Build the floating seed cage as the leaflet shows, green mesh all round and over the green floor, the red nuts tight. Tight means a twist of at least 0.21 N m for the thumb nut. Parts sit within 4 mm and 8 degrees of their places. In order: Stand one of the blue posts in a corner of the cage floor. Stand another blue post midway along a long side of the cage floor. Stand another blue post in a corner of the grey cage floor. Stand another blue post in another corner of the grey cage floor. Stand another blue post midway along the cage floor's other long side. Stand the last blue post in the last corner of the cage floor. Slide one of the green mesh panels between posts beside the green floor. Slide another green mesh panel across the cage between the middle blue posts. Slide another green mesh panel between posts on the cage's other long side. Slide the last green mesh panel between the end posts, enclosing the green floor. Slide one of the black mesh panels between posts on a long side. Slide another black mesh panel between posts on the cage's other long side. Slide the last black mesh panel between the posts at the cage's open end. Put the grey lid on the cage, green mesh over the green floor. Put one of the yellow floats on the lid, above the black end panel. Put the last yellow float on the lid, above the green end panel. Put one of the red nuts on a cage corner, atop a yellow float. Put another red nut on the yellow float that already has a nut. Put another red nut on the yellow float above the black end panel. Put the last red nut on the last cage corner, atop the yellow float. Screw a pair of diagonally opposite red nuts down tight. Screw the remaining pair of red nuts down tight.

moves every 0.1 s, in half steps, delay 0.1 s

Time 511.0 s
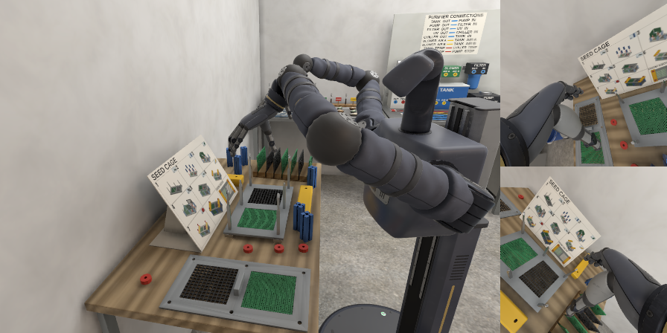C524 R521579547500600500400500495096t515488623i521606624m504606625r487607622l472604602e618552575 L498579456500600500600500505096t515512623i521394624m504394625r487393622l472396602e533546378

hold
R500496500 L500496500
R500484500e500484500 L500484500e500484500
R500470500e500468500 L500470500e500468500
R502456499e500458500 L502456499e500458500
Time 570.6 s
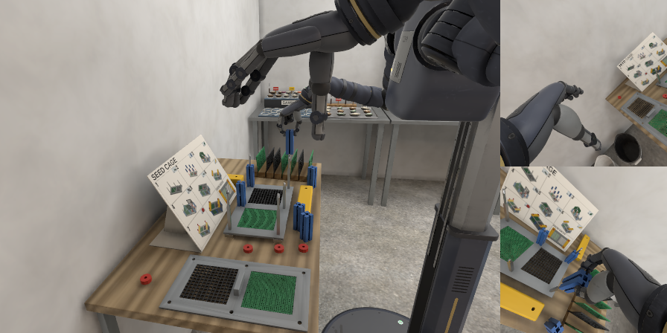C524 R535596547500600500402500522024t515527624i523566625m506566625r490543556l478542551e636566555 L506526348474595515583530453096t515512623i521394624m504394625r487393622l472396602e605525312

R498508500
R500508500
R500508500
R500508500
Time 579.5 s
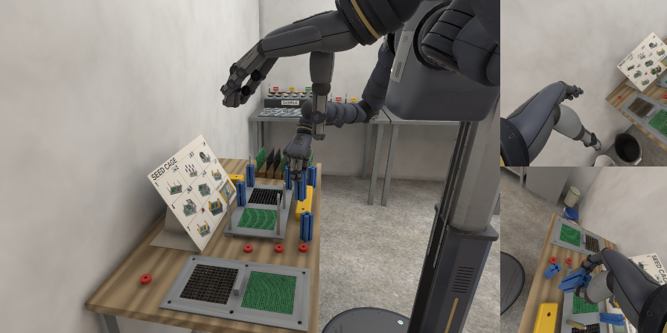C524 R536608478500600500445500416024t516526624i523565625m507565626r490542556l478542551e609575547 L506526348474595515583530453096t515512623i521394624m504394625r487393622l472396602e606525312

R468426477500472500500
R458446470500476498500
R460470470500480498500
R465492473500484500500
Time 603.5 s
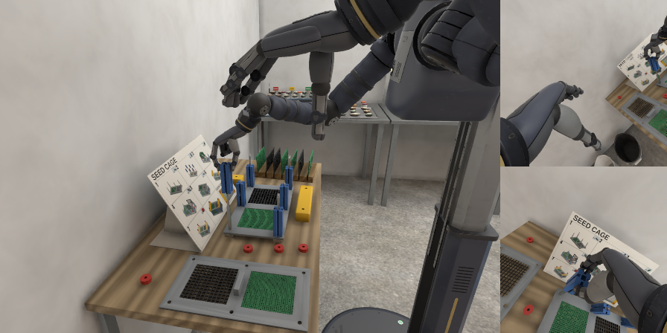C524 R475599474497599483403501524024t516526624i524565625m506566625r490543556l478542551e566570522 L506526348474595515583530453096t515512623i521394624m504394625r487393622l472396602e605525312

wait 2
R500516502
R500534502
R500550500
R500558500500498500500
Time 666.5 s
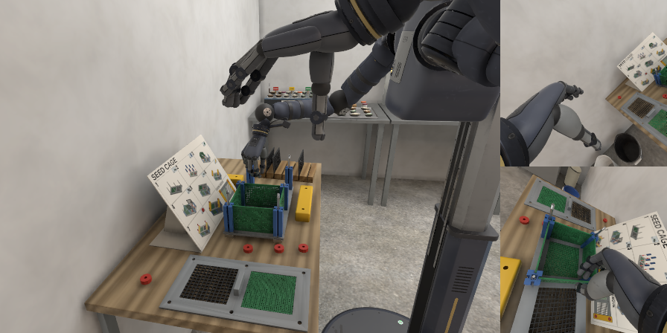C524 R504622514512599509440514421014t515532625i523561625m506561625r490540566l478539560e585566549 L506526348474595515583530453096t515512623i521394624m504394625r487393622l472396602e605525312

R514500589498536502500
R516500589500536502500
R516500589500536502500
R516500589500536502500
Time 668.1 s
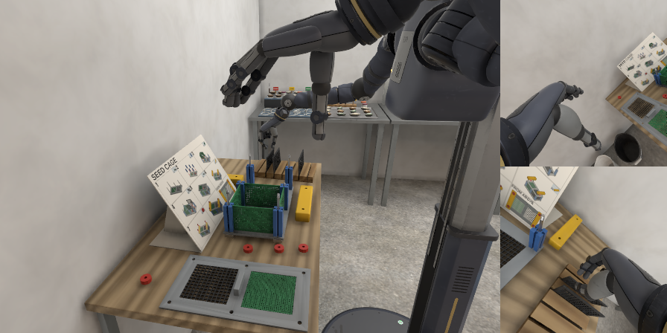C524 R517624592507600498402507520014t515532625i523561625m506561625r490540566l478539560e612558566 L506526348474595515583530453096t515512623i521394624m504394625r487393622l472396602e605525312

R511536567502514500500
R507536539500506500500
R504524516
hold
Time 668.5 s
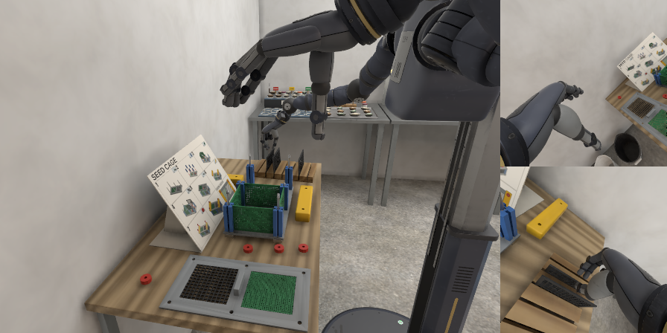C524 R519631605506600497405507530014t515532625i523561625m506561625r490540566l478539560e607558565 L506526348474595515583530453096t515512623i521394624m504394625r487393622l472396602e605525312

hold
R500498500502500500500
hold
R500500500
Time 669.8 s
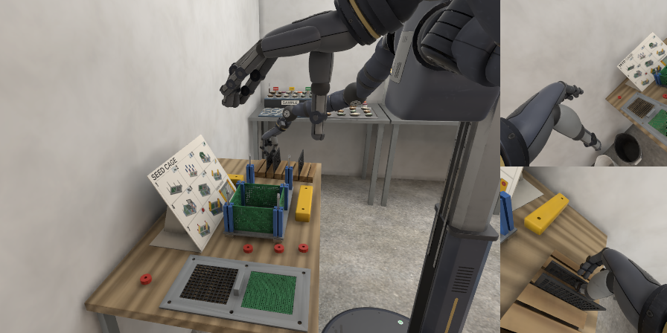C524 R518639606504600499405504529014t515532625i523561625m506561625r490540566l478539560e603561562 L506526348474595515583530453096t515512623i521394624m504394625r487393622l472396602e605525312

hold
hold
Rt501511498i498496500m498495500
Rt502515497i498491497m499491496
Rt502514496i498491497
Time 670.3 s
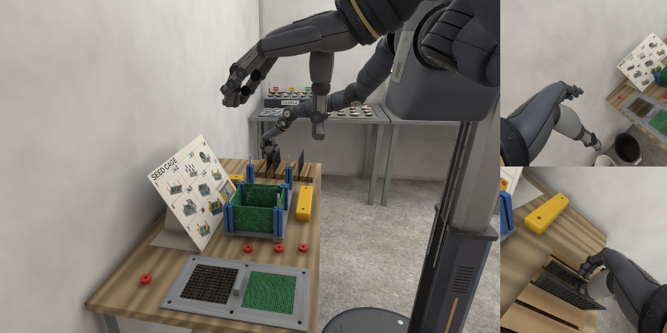C524 R519639606504600499405504529010t516535624i523560625m505560626r490540566l478539560e603562562 L506526348474595515583530453096t515512623i521394624m504394625r487393622l472396602e605525312

Rt502512496i499491496m500492495
Rt502517493i499491496m500492495
hold
hold
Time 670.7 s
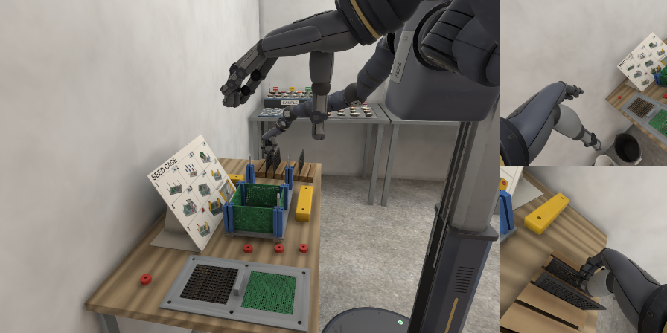C524 R519639606504600499405504529000t516541623i521556624m504555623r490540566l478539560e603562562 L506526348474595515583530453096t515512623i521394624m504394625r487393622l472396602e605525312

Rt502516494
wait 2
R500484500
R502468500
R502452500
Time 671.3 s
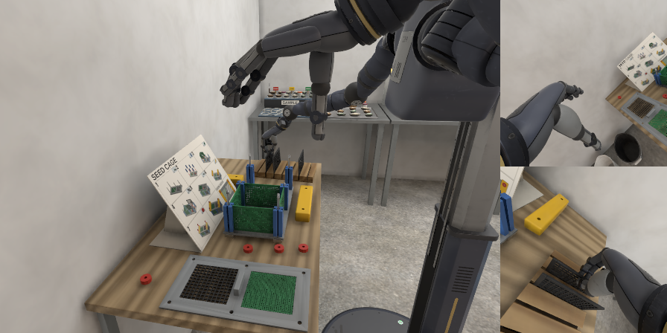C524 R519637606504600499405504529000t516542623i521556624m504556623r490540566l478539560e604561562 L506526348474595515583530453096t515512623i521394624m504394625r487393622l472396602e605525312

R500440500
R500420502e527464531
R500406500
R500396498
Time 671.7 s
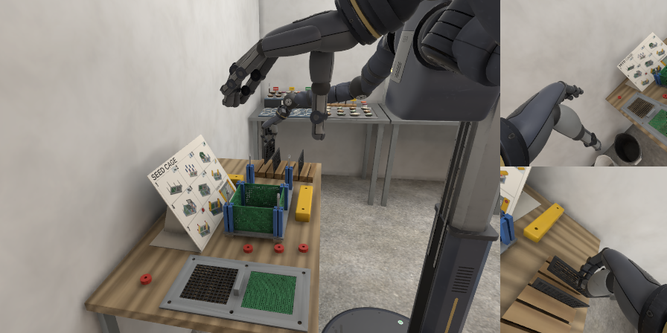C524 R519622606504600499405504530000t517542623i521556624m504555623r490540566l478539560e610556567 L506526348474595515583530453096t515512623i521394624m504394625r487393622l472396602e605525312

R501396496
R503396485498498498500
R505402468498496498500
R508416445498494498500
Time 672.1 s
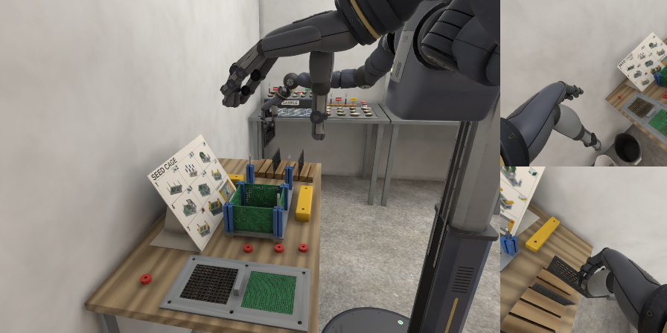C524 R519599603504600499404505529000t517542623i521556624m504555623r490540566l478539560e615546573 L506526348474595515583530453096t515512623i521394624m504394625r487393622l472396602e606525312

R510432426495494497500
R513450411495492497500
R515466404497492497500
R516480398497492495500
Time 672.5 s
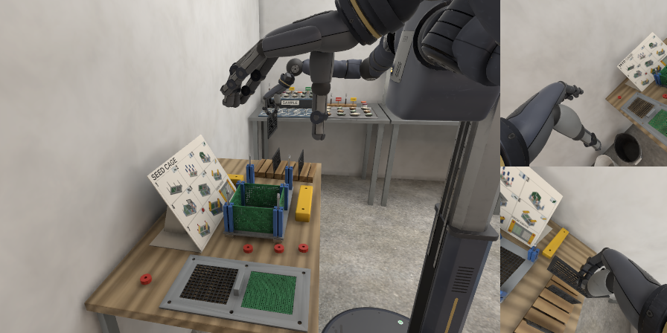C524 R522585586506600497403507523000t517542623i521556624m504555623r490540566l478539560e621539577 L506526348474595515583530453096t515512623i521394624m504394625r487393622l472396602e606525312

R513486396495494497500
R513494396495494497500
R515498396495492497500
R515500396497492497500
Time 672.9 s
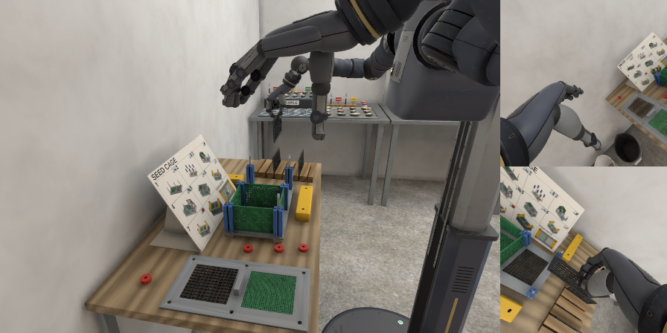C524 R525583563509599495402510518000t517542623i521556624m504555623r490540566l478539560e624539577 L506526348474595515583530453096t515512623i521394624m504394625r487393622l472396602e606525312

R515500396497492497500
R513500396497492497500
R514504398495494497500
R512516409495494497500
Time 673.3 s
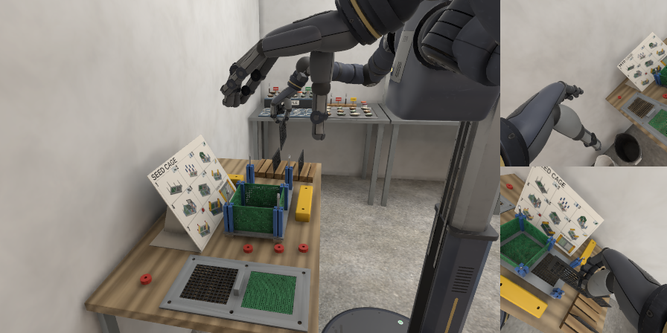C524 R528583541511599494402512513000t517542623i521556624m504555623r490540566l478539560e620545574 L506526348474595515583530453096t515512623i521394624m504394625r487393622l472396602e606525312

R510532428
R507552457500498498500
R504570483
R501582496
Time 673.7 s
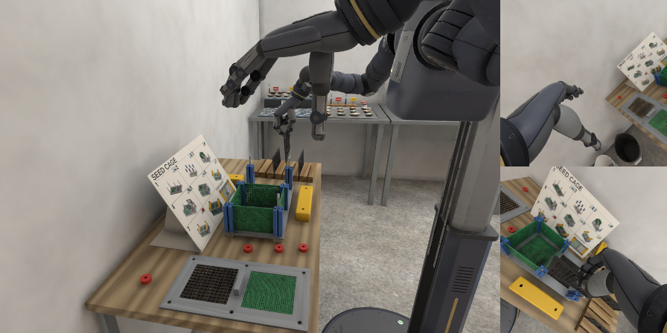C524 R530592527513599493401514510000t517542623i521556624m504555623r490540566l478539560e617554569 L506526348474595515583530453096t515512623i521394624m504394625r487393622l472396602e606525312

R500580500
R500562500
R500538500
R502518500
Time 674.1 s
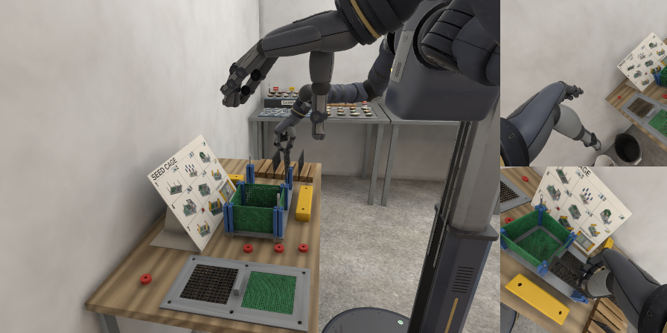C524 R530607527513599493401514510000t517542623i521556624m504555623r490540566l478539560e620559565 L506526348474595515583530453096t515512623i521394624m504394625r487393622l472396602e606525312

hold
R500498500
hold
hold
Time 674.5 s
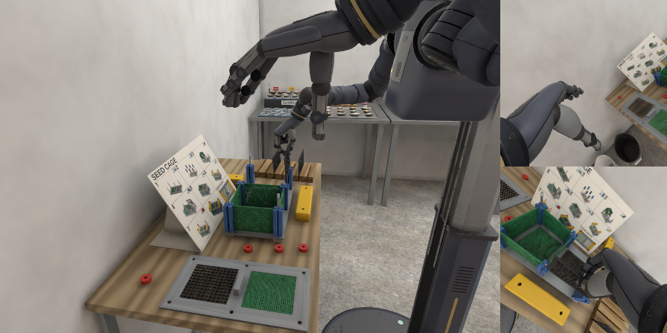C524 R531608527513599493401514510000t517542623i521556624m504555623r490540566l478539560e621559564 L506526348474595515583530453096t515512623i521394624m504394625r487393622l472396602e606525312

hold
R502508502500502508500
R507516503498502517500
hold
hold
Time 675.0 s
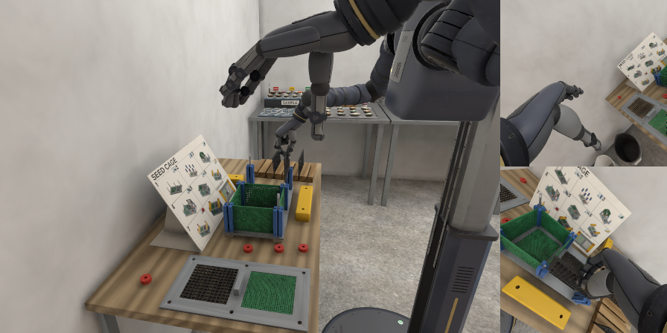C524 R531610527507599492401508511000t517542623i521556624m504555623r490540566l478539560e624559564 L506526348474595515583530453096t515512623i521394624m504394625r487393622l472396602e606525312

R500500500500500502500
hold
hold
R500500500
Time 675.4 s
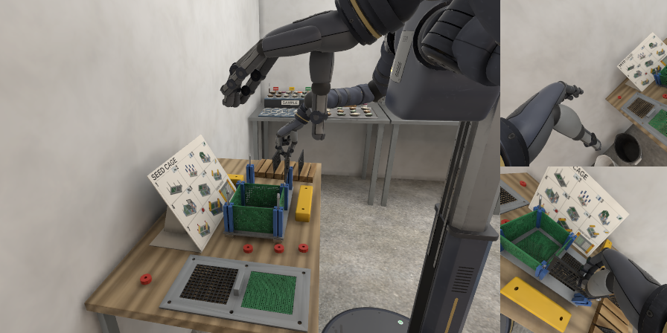C524 R531610527505600492401506511000t517542623i521556624m504555623r490540566l478539560e626559564 L506526348474595515583530453096t515512623i521394624m504394625r487393622l472396602e606525312

R500500500
hold
hold
hold
hold
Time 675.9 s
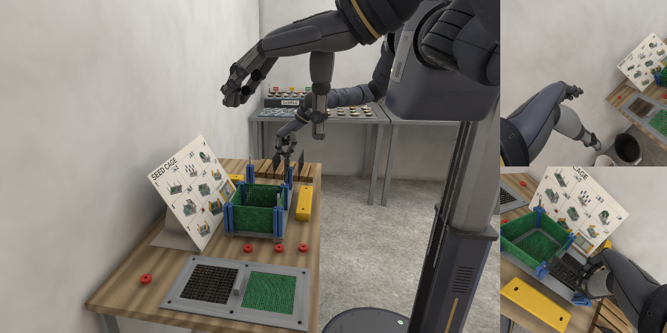C524 R531611527505600492401506511000t517542623i521556624m504555623r490540566l478539560e626559564 L506526348474595515583530453096t515512623i521394624m504394625r487393622l472396602e606525312

R498500500
hold
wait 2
R500500500500502500500
hold
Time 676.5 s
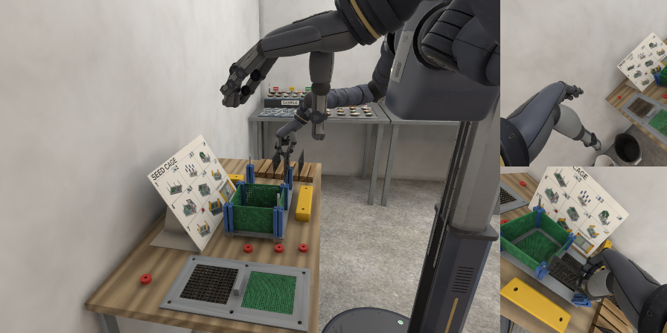C524 R531611527505600492401506511000t517542623i521556624m504555623r490540566l478539560e625559564 L506526348474595515583530453096t515512623i521394624m504394625r487393622l472396602e606525312

R500502500
R500504500500500502500
R502508500
R502508500
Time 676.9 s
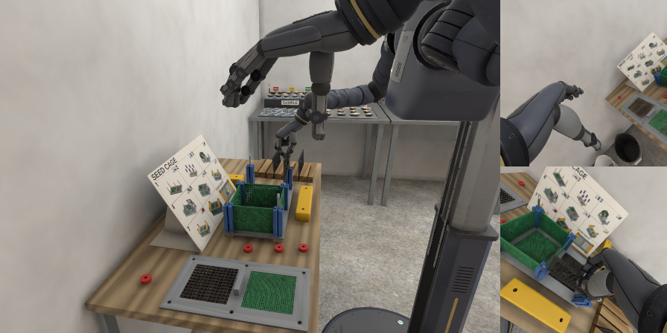C524 R531611527504600492401505512000t517542623i521556624m504555623r490540566l478539560e626560564 L506526348474595515583530453096t515512623i521394624m504394625r487393622l472396602e606525312

R500510500
R500500500500500500500
hold
hold
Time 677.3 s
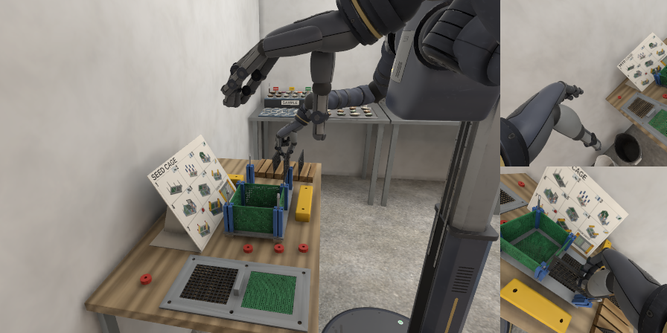C524 R531611527503600492401504512000t517542623i521556624m504555622r490540566l478539560e626560563 L506526348474595515583530453096t515512623i521394624m504394625r487393622l472396602e606525312

hold
hold
hold
R500496502500500498500
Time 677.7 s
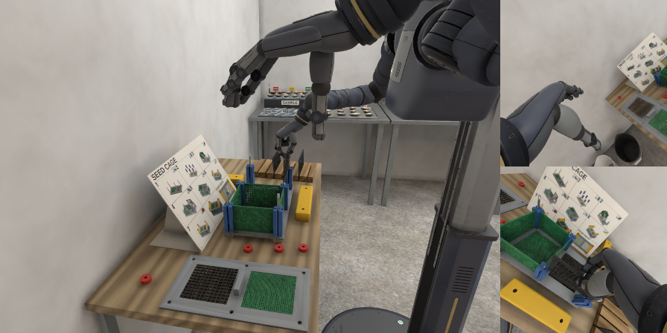C524 R531611527503600492401504512000t517542623i521556624m504555622r490540566l478539560e626560563 L506526348474595515583530453096t515512623i521394624m504394625r487393622l472396602e606525312

R500494502
R500494500
hold
hold
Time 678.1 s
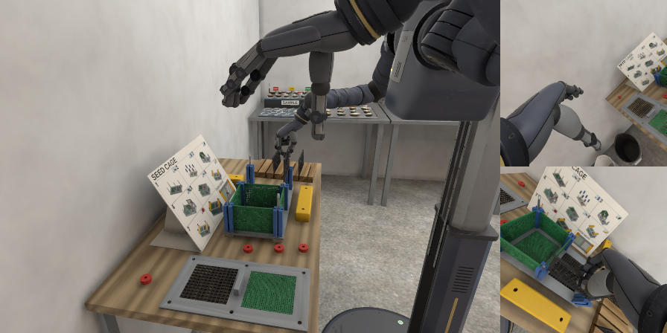C524 R531611527504600492401505512000t517542623i521556624m504555622r490540566l478539560e626559564 L506526348474595515583530453096t515512623i521394624m504394625r487393622l472396602e606525312

hold
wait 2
R500500500500498498500
hold
R502504500
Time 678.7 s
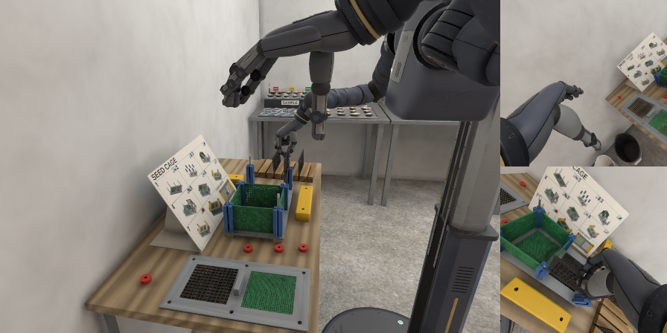C524 R531610527505600492401506511000t517542623i521556624m504555622r490540566l478539560e625559564 L506526348474595515583530453096t515512623i521394624m504394625r487393622l472396602e606525312

R502508500
R500508500
R500506500
R500508500
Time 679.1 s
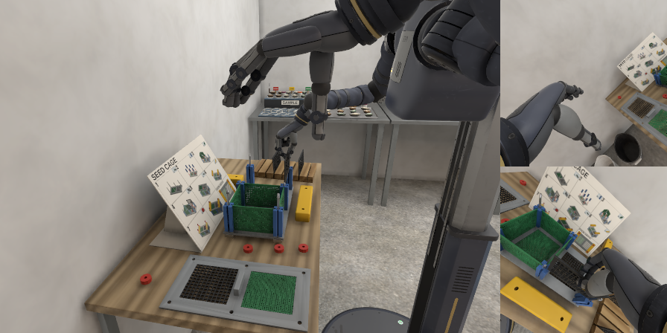C524 R531612527505600492401506511000t517542623i521556624m504555622r490540566l478539560e626559564 L506526348474595515583530453096t515512623i521394624m504394625r487393622l472396602e606525312

R500508500
hold
hold
R500500502
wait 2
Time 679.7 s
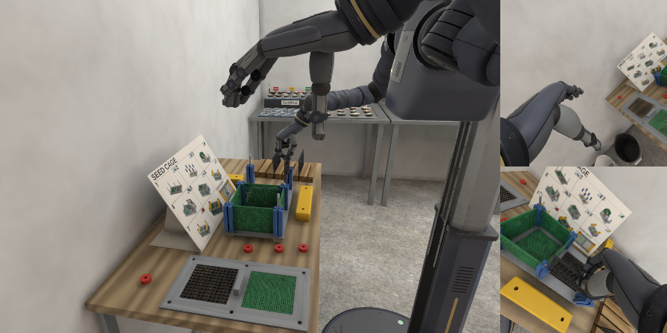C524 R531613527505600492401506511000t517542623i521556624m504555622r490540566l478539560e626560563 L506526348474595515583530453096t515512623i521394624m504394625r487393622l472396602e606525312

hold
R500514500
R500530500500498500500
R502538500
R502542500
